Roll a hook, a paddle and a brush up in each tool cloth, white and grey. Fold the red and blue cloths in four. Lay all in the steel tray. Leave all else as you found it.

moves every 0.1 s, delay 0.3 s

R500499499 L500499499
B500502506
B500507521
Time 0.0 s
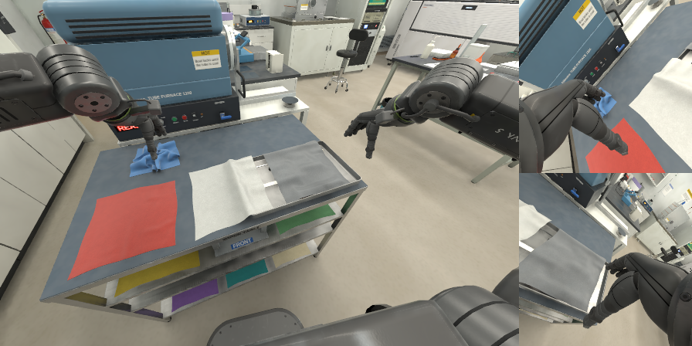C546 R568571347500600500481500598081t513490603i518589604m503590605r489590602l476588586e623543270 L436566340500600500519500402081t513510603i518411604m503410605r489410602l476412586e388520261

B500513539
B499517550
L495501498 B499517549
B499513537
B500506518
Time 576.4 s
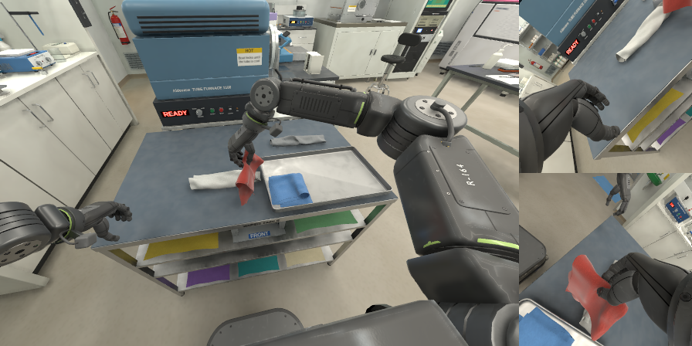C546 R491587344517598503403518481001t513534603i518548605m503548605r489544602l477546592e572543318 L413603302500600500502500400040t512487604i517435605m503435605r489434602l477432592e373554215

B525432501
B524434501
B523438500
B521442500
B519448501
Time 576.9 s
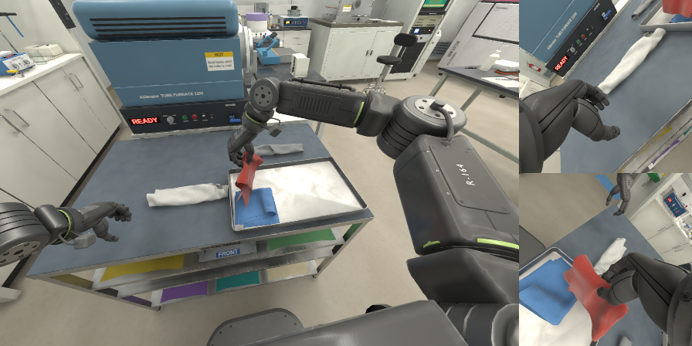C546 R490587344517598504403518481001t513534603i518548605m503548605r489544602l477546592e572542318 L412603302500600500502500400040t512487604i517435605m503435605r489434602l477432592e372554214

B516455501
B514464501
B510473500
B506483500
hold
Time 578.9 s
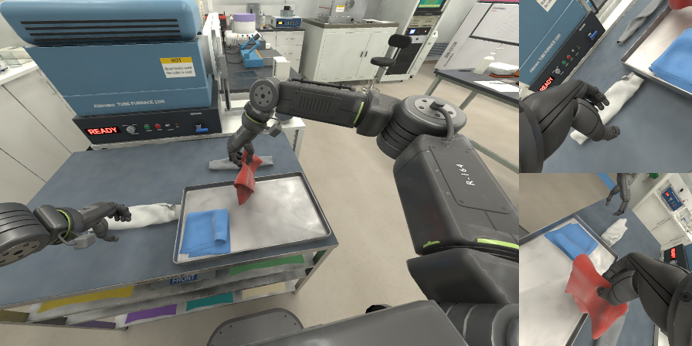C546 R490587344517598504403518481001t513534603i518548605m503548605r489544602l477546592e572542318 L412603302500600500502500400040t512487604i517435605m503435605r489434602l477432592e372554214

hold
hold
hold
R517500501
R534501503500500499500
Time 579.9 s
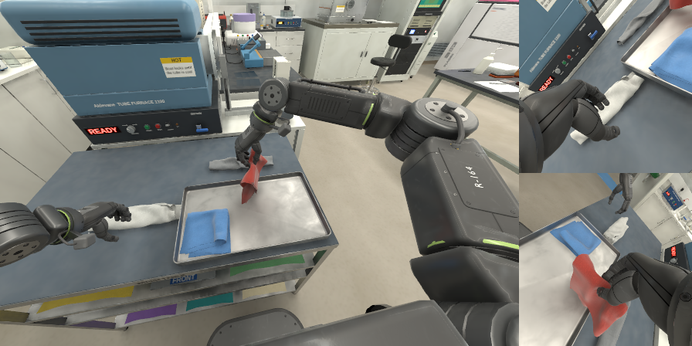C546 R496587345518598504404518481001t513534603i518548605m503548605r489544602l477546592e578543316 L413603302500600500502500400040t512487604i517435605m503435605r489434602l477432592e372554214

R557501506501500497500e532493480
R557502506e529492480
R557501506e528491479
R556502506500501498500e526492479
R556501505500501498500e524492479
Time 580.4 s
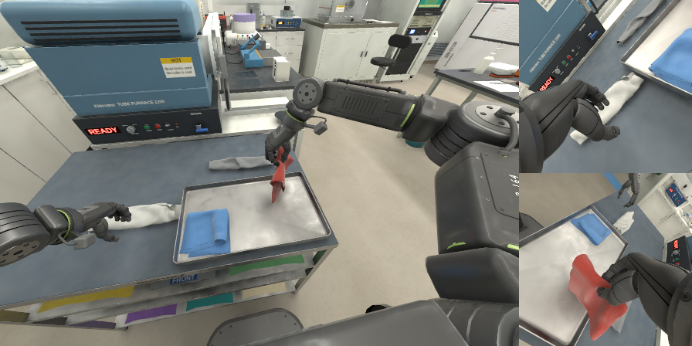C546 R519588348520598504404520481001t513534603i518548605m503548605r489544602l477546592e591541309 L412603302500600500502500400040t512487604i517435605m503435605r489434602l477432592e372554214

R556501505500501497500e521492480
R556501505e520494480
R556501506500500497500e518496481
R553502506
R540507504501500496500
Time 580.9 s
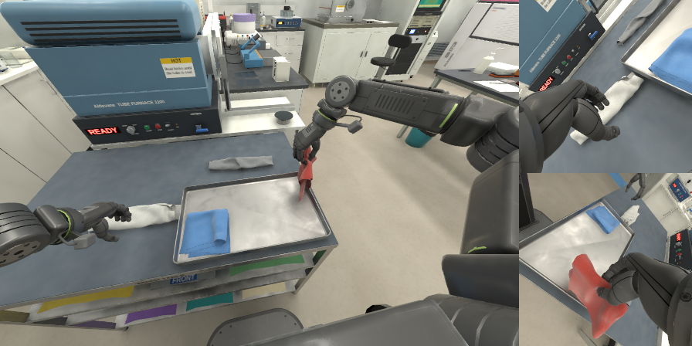C546 R540589350523597504404523482001t513534603i518548605m503548604r489544602l477546592e602538301 L412603302500600500502500400040t512487604i517435605m503435605r489434602l477432592e372554214

R524513502501500496500
R510517500501500494500
R503519499501500494500
R500520499501500494500
R498520499501500495500
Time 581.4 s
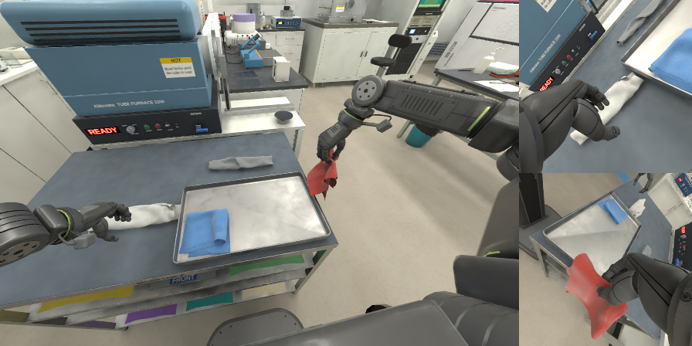C546 R558591352526596505405526482001t513534603i518548605m503548604r489544602l477546592e607538295 L412603302500600500502500400040t512487604i517435605m503435605r489434602l477432592e372554215

R492516498501500496500
R486512496501500496500
R480508495
R477506494501500497500e489496510
R476505494e488494510
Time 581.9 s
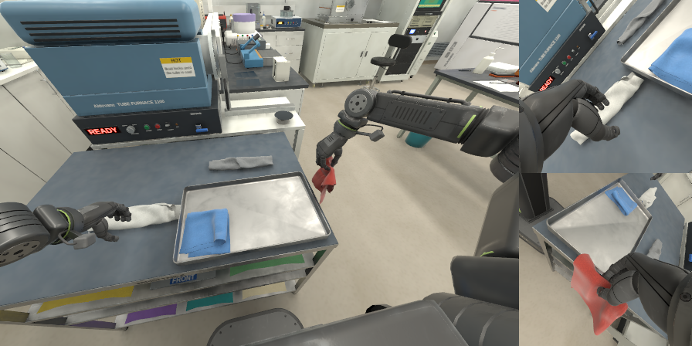C546 R558598352533594506407533482001t513534603i518548605m503548604r489544602l477546592e607540297 L412603302500600500502500400040t512487604i517435605m503435605r489434602l477432592e372554215

R475505494501500498500
R476506494501500498500
R475506494501500498500
R476508494
R476510494500500498500
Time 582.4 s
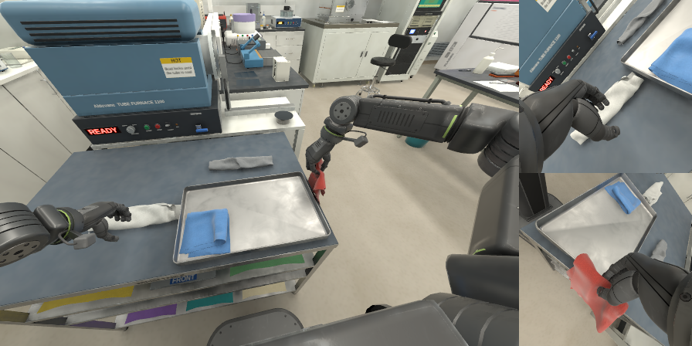C546 R550601351537593507409537483001t513534603i518548605m503548604r489544602l477546592e603538300 L412603302500600500502500400040t512487604i517435605m503435605r489434602l477432592e372554215

R476511495501500498500
R476512495
R476513494501500498500
R477512494
R483509495
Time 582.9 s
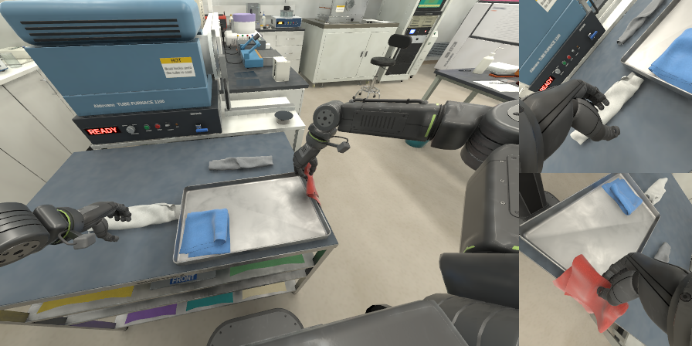C546 R542604349539592507410540483001t513534603i518548605m503548604r489544602l477546592e598538304 L412603302500600500502500400040t512487604i517435605m503435605r489434602l477432592e372554215

R490505497
hold
R499500499500500500500
hold
hold
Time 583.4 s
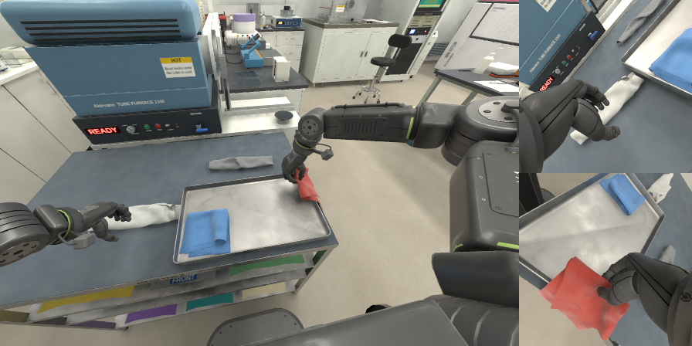C546 R533608348541591508411542483001t513534603i518548605m503548604r489544602l477546592e593539308 L412603302500600500502500400040t512487604i517435605m503435605r489434602l477432592e372554214

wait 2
R494502498
R487504496500500499500
R480507495
R477508495
R476508495500500499500
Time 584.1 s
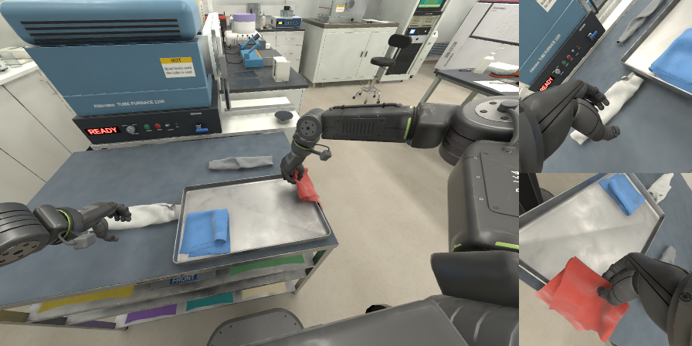C546 R532609347541591508411542483001t513534603i518548605m503548604r489544602l477546592e592539308 L412603302500600500502500400040t512487604i517435605m503435605r489434602l477432592e372554214

R476508494
R477508494
R479507495500500501500
R480507495500500502500
R481507495500500503500
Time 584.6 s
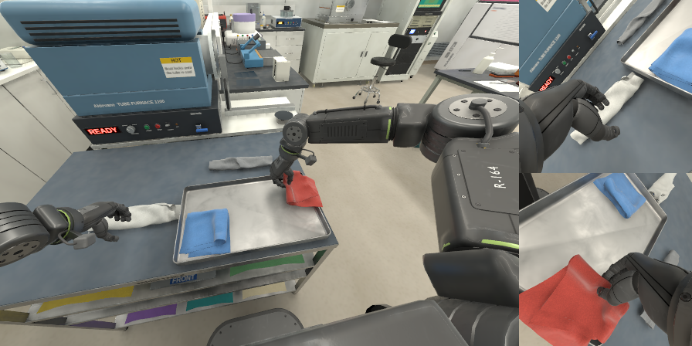C546 R523612346543590508412543483001t513534603i518548605m503548604r489544602l477546592e586539312 L412603302500600500502500400040t512487604i517435605m503435605r489434602l477432592e372554214

R480507495e486502506
R481507496500500503500
R486505496
hold
hold
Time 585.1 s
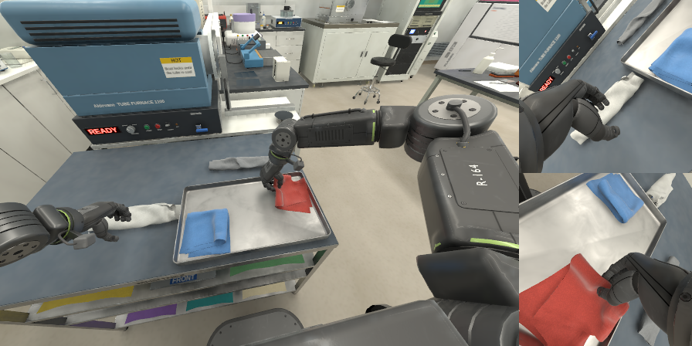C546 R515615344541591508411542483001t513534603i518548605m503548604r489544602l477546592e581541315 L412603302500600500502500400040t512487604i517435605m503435605r489434602l477432592e372554214

hold
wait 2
R504497500499502505500
R508494501499504510500
R511491501498505514500
R513490502498506517500
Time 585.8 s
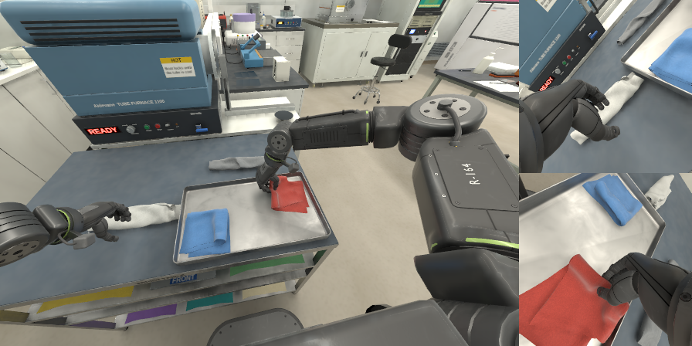C546 R512616343539592508410540483001t513534603i518548605m503548604r489544602l477546592e578541316 L412603302500600500502500400040t512487604i517435605m503435605r489434602l477432592e372554214

R513490501498506517500
R512490501498507518500
R512493501498507517500
R512495501499507516500
R513497500499507515500
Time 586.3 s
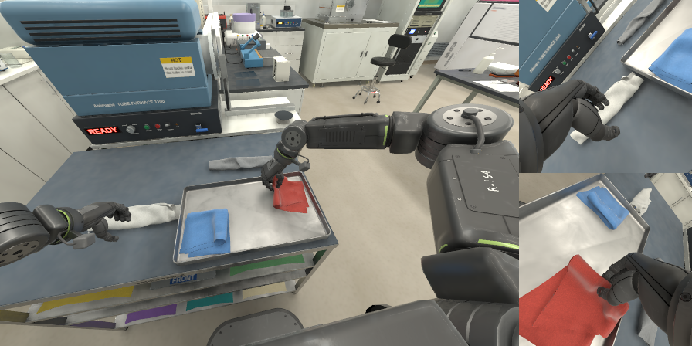C546 R515613344524597504404525488001t513534602i518548605m503548604r489544602l477546592e588544312 L412603302500600500502500400040t512487604i517435605m503435605r489434602l477432592e372554214

R513498500500508515500
R513499500500508515500e523509482
R512499500500508515500e522510482
R512499500500507515500
R512499500500507514500
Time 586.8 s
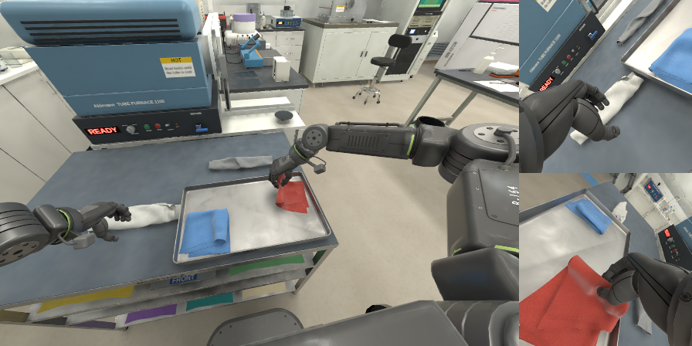C546 R519612344504600501400504497001t513534602i518548605m503548604r489544602l477546592e599549305 L412603302500600500502500400040t512487604i517435605m503435605r489434602l477432592e372554214

R509499499500505510500
hold
R502500499500501503500
hold
hold
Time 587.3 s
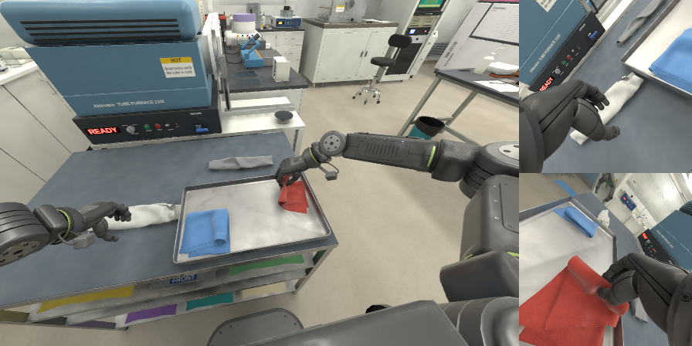C546 R522611345485599501401485506001t513534602i518548605m503548604r489544602l477546592e606553299 L412603302500600500502500400040t512487604i517435605m503435605r489434602l477432592e372554214

hold
R501494499500500494500
R502489499499499488500
R502485499499499483500
R503484499499499481500
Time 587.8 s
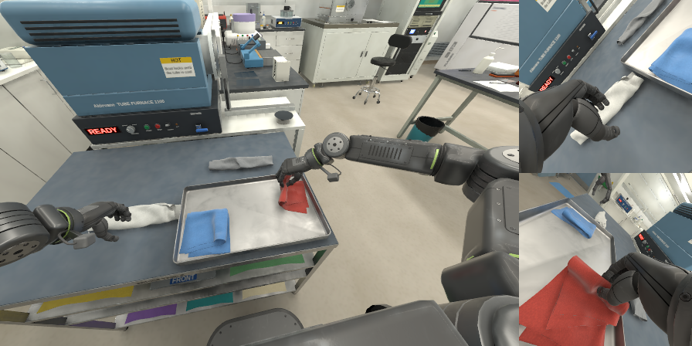C546 R523611345482598501402482507001t513534602i518548605m503548604r489544602l477546592e607554298 L412603302500600500502500400040t512487604i517435605m503435605r489434602l477432592e372554215

R503483499499499480500
R504483500499500480500
R506486500499500481500e484477511
R509489500499500483500
R511492499499500484500
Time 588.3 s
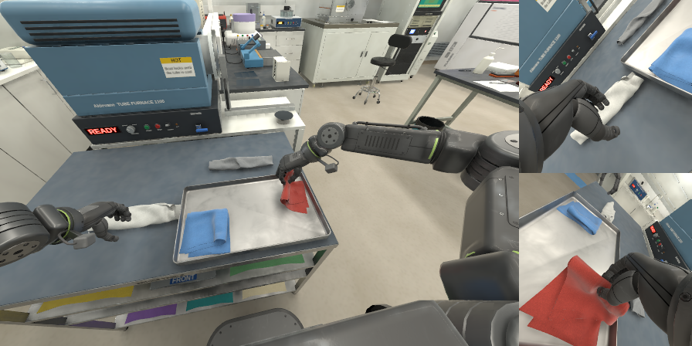C546 R524608345499600500400499506001t513534602i518548605m503548604r489544602l477546592e604548301 L412603302500600500502500400040t512487604i517435605m503435605r489434602l477432592e372554215

R512493499499500484500
R512494499499500484500
R512494499500500485500
R509496499500500489500
hold
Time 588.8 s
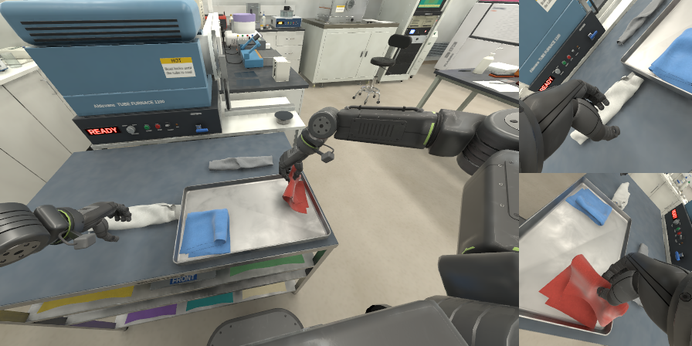C546 R528603345524597498403524506001t513534602i518548605m503548604r489544602l477546592e599541304 L412603302500600500502500400040t512487604i517435605m503435605r489434602l477432592e372554215

hold
hold
R501499500
hold
hold
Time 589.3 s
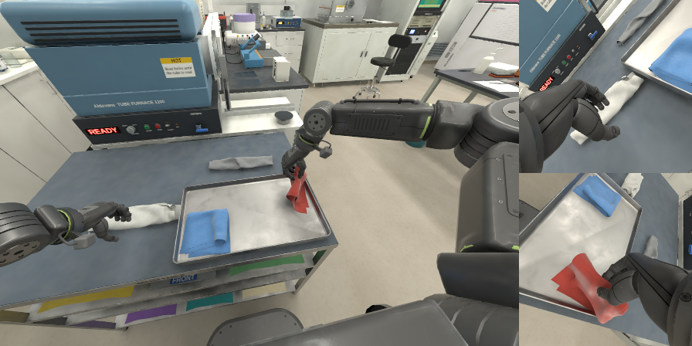C546 R531602344537593498407537506001t513534602i518548605m503548604r489544602l477546592e597538305 L412603302500600500502500400040t512487604i517435605m503435605r489434602l477432592e372554215

hold
R501498499496501500500
R502496499493503500500
R502495499490504501500
R502495499489505501500
R502495499488505501500
R503495499488504500500
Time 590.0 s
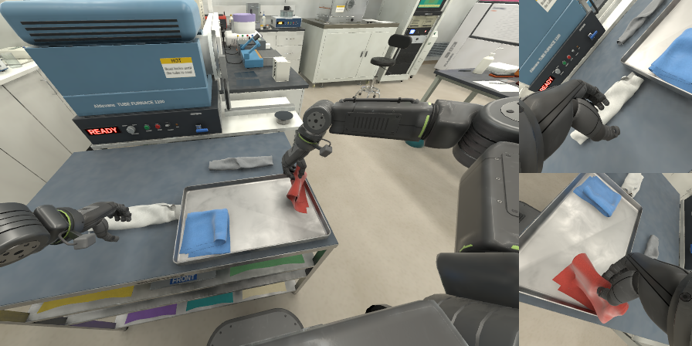C546 R532601345537593496407537505001t513534602i518548605m503548604r489544602l477546592e596538306 L412603302500600500502500400040t512487604i517435605m503435605r489434602l477432592e372554215

R502496499491503500500
hold
R501498499
hold
hold
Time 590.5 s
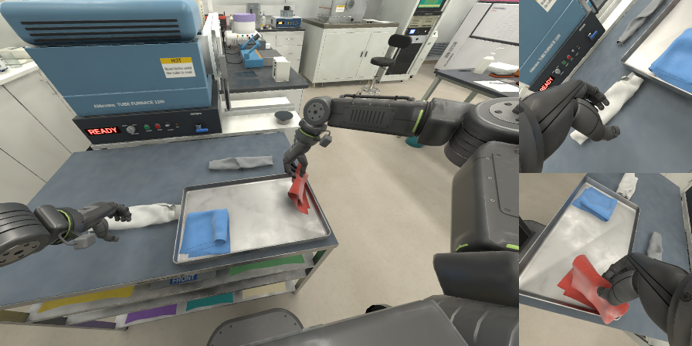C546 R532600344536591480407538505001t513534602i518548605m503548604r489544602l477546592e594539307 L412603302500600500502500400040t512487604i517435605m503435605r489434602l477432592e372554214

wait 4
R500502498
R500506498e498499501
R499509497
R499510497500500501500
R497510498502500502500
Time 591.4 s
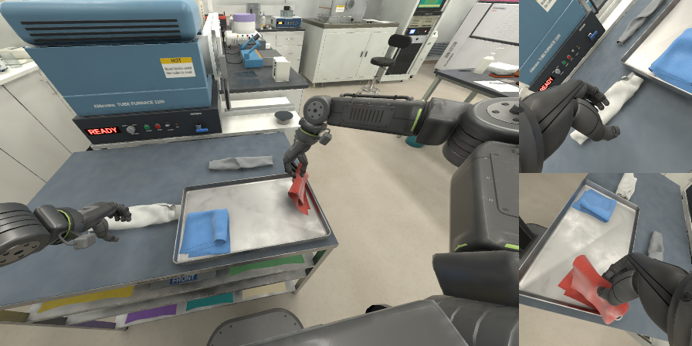C546 R532599344536591477408538505001t513534602i518548605m503548604r489544602l477546592e594539307 L412603302500600500502500400040t512487604i517435605m503435605r489434602l477432592e372554214

R495509498504500504500
R494509499506499505500
R493509499506499506500
R493509499507499507500
R493509499507499507500
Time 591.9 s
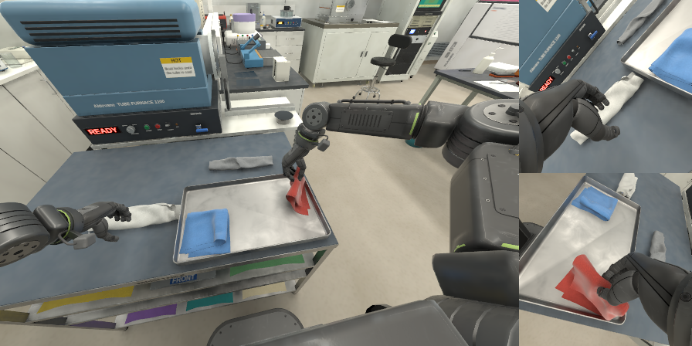C546 R531603343534591478407536505001t513534602i518548605m503548604r489544602l477546592e594539307 L412603302500600500502500400040t512487604i517435605m503435605r489434602l477432592e372554214

R494509499507499509500
R494510500507500510500
R495510500507500512500
R495510500508500512500
R495509499508500513500
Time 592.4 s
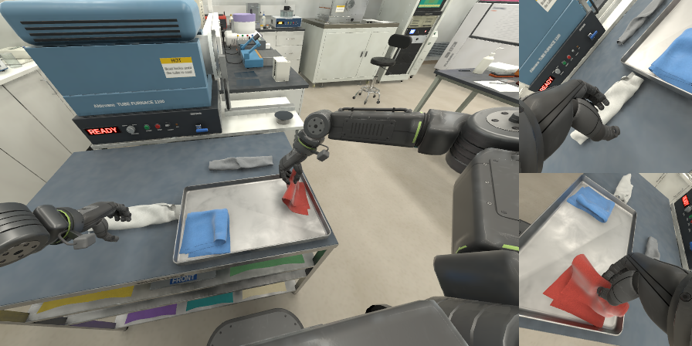C546 R528607344527596487404528507001t513534602i518548605m503548604r489544602l477546592e596542306 L412603302500600500502500400040t512487604i517435605m503435605r489434602l477432592e372554214

R495509499508500513500
R495509499506500512500
R496510500504500512500
R497509500502500511500
R497509500501500511500
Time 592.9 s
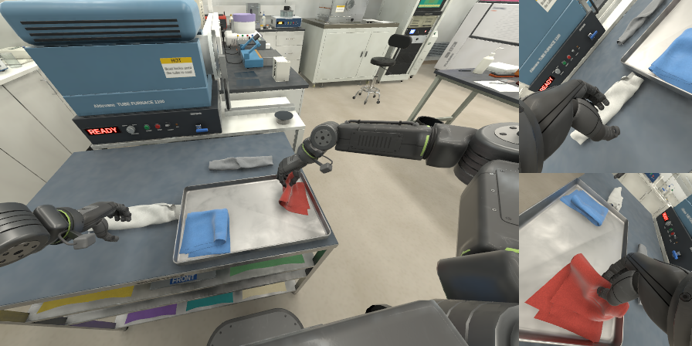C546 R525611344510600498401510509001t513534602i518548605m503548604r489544602l477546592e601546303 L412603302500600500502500400040t512487604i517435605m503435605r489434602l477432592e372554214

R498509500501500511500
R498509500501500511500
hold
hold
hold
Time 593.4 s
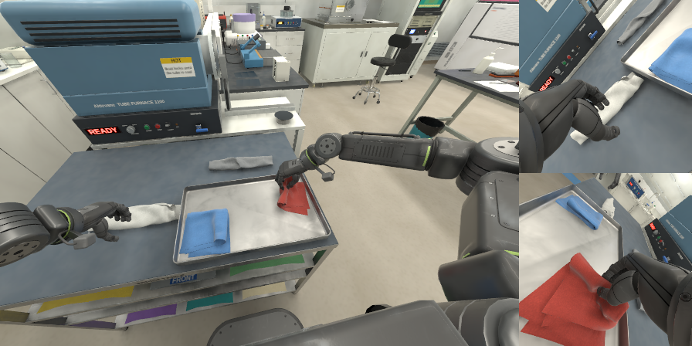C546 R523615344495600500401495509001t513535602i518548605m503548604r489544602l477546592e604551301 L412603302500600500502500400040t512487604i517435605m503435605r489434602l477432592e372554215

R500500499
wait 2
R498500499
R496501499500499499500
R494502499500498499500e493497507
R493503499500498498500
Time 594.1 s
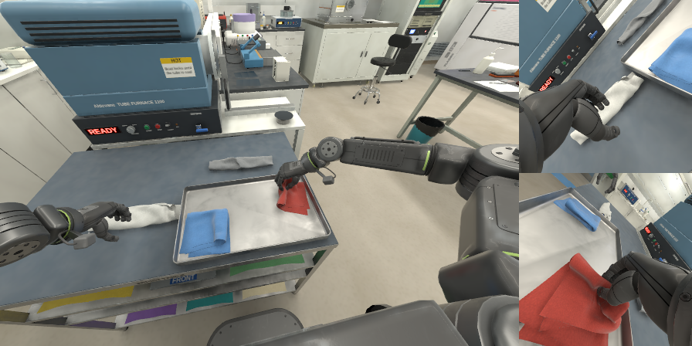C546 R523616345490599501401490509001t513535602i518548605m503548604r489544602l477546592e605554300 L412603302500600500502500400040t512487604i517435605m503435605r489434602l477432592e372554215

R492503500500498498500
R493503500500498498500
R495502500
R497501499500499499500
R499500499
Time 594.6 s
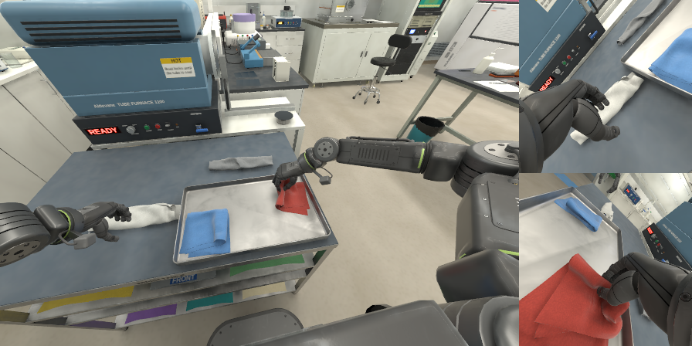C546 R521617345491600500401491507001t513535602i518548605m503548604r489544602l477546592e603553302 L412603302500600500502500400040t512487604i517435605m503435605r489434602l477432592e372554215

hold
hold
hold
R499500499
R498501499500500499500t500505499
R497502499500500498500t500502500i500498500m501499500r500502500l500502500
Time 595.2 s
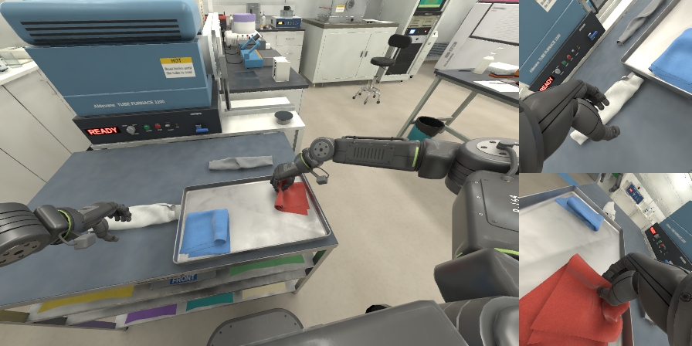C546 R519618345493600500400493506001t513535602i518548605m503548604r489544602l477546592e602553303 L412603302500600500502500400040t512487604i517435605m503435605r489434602l477432592e372554215

R496502500t500496501i500502500m500502500r500506500l500506500
R496502500500500498500t499489501i500507500m500507500r501507500l500508500
R496502500500500498500t499493501i500504500m500503500r500506500
R496501499500500497500t500491501i500507501m500507501r500509500l500507500
R496501499t500496501i500503501m500503501r500506500
R496500499500500498500t500492500i500507500m500508500r500509500l500508500
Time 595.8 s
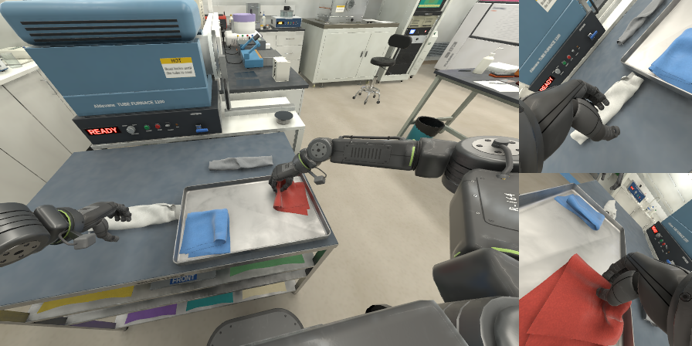C546 R518618345495600500400495506007t513530604i518550605m503550605r489549602l477551592e600553304 L412603302500600500502500400040t512487604i517435605m503435605r489434602l477432592e372554215

R496500499500500498500t500498500i500501500m500502500r500502500l500502500
R496500500500500498500t500494500i500506500m500506500r500505500l500506500
R496500500500500497500t500498500i500502500m500501500r500501500l500502500
R495500500500500496500t500493500i500507500m500506500r500507500l500507500
R495500500500500495500t500498500i500501500m500501500r500502500l500501500
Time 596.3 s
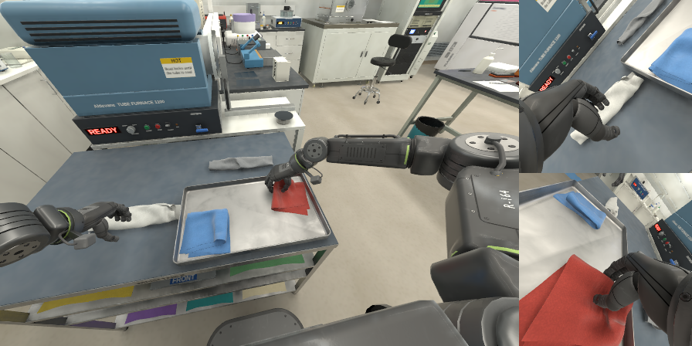C546 R517619345498600500400498506026t512520604i518558605m503559605r489559602l476560592e598552306 L412603302500600500502500400040t512487604i517435605m503435605r489434602l477432592e372554215

R494500500500500494500t500494500i500506500m500506500r500506500l501506500
R494500500500500494500t500498500i500501500m500502500r500501500l501501500
R494499500500500494500t500493500i500507500m500507500r500506500l500506500
R494498500500500494500t500498500i500502500m500501500r500501500l500501500
R496493499500499493500t500495500i500505500m500504500r500505500l500504500
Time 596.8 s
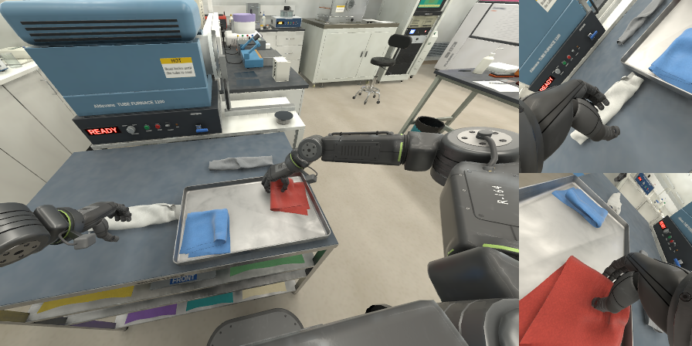C546 R515619345503600499400503506036t512515605i518564606m503564605r489565602l477566592e595551308 L412603302500600500502500400040t512487604i517435605m503435605r489434602l477432592e372554214

R497487498500498491500t501498500i500502500m500502500r500502500
R499482498500497490500r500502500
R499481498500497491500e487480505
R499485498500498493500e489484504
Re494490502
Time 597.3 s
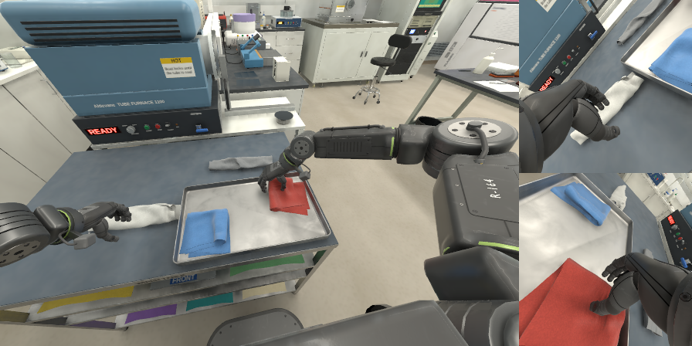C546 R513618345512599499401512505049t512509605i518570606m503570605r489570602l477572592e591548310 L412603302500600500502500400040t512487604i517435605m503435605r489434602l477432592e372554214

hold
R501498499
hold
hold
R500495504500505502500t500499500i500501500m500501500r500501500l500501500 L506499509t500501500i500499500m500499500r500499500l500499500
